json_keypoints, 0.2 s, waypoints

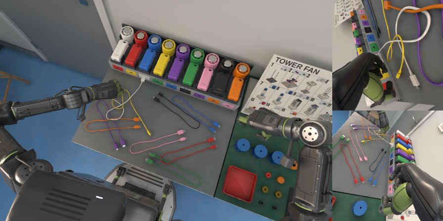R 429 -350 221, 0 0 -100, 28 96 0, 26, tips 16 19 106, 16 75 108, 6 44 74, -10 40 66, -21 39 60. L 482 237 43, 74 23 -64, -22 97 9, 13, tips 18 -27 106, 17 -66 108, 6 -43 74, -10 -40 66, -21 -39 60. Base. Camera 167 -133 951, 30 10 -95, 35 -94 1
{"right": {"points": [428.4, -350.3, 340.8, 422.3, -371.9, 220.6, 435.4, -327.7, 220.9], "thumb": [16.1, 18.5, 106.4], "index": [16.1, 75.4, 108.0], "middle": [6.4, 43.9, 73.9], "ring": [-9.7, 40.2, 66.0], "little": [-21.4, 38.7, 59.8]}, "left": {"points": [393.5, 209.8, 119.4, 478.1, 252.9, 44.2, 485.3, 221.3, 41.3], "thumb": [17.5, -27.3, 106.3], "index": [17.4, -66.3, 108.0], "middle": [6.4, -43.3, 74.0], "ring": [-9.5, -40.4, 66.2], "little": [-20.8, -39.2, 59.6]}, "base": [0.0, 0.0, 0.000]}

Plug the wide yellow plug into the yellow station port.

{"right": {"points": [428.8, -350.1, 340.6, 422.6, -371.9, 220.6, 435.6, -327.7, 220.7], "thumb": [16.0, 18.4, 106.4], "index": [16.0, 75.5, 108.0], "middle": [6.4, 43.8, 73.2], "ring": [-9.7, 40.3, 66.1], "little": [-21.2, 38.6, 59.8]}, "left": {"points": [397.0, 202.9, 113.9, 482.8, 243.7, 39.3, 488.8, 217.3, 36.7], "thumb": [17.5, -30.6, 105.8], "index": [18.3, -62.6, 107.0], "middle": [6.4, -43.3, 74.1], "ring": [-9.5, -40.3, 66.1], "little": [-20.5, -39.2, 59.7]}, "base": [0.1, 0.0, 0.000]}
